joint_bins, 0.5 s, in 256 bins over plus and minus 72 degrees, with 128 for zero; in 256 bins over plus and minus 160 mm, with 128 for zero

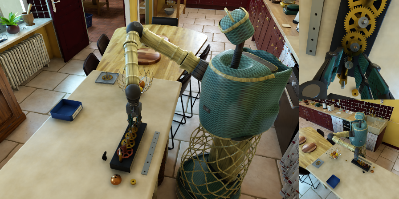R joints 128 44 51 123 108 68 20, 607 -164 109, 0 0 -100, 73 -68 0, 37. Torso joints 642. Base. Camera 990 737 1037, -38 -70 -61, -88 48 0

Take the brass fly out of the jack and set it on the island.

128 128 128 128 128 128 128 0 128 128 128 128
